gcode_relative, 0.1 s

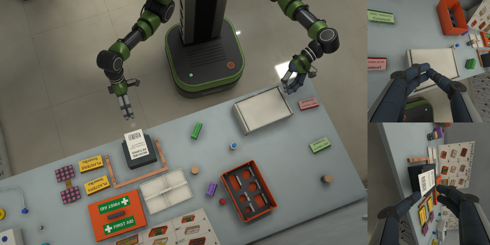R 538 -519 937, 88 5 -47, 47 2 88, 30, tips 0 -24 146, 12 23 147, -12 23 147. L 611 131 971, 51 -40 -76, -15 -91 38, 0, tips 0 4 145, 12 -6 146, -12 -6 146. Base. Camera 978 -407 2238, -26 7 -96, 26 97 0

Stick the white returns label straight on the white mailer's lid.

T1 G91 G1 X3.0 Y-0.9 Z-5.8 A-0.1 B-1.2 C0.0 S29.0
T1 M100 (thumb) 0.0 1.0 -0.5
T1 M100 (index) 0.0 -1.1 -0.5
